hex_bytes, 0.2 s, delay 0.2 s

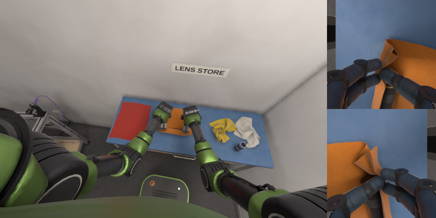R 154 915 369, -6 93 -36, -22 -36 -91, 0, tips 0 -5 143, 12 7 145, -12 7 145. L 1 915 393, -6 93 -36, 7 36 93, 0, tips 0 6 142, 12 -8 145, -12 -8 145. Base. Camera 1818, 0 86 51, 100 0 0

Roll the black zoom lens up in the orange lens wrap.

7F679B7F474780F84BFFF8008008008008008008008008007F386A7F989B8037BDFFF800800800800800800800800800800800800
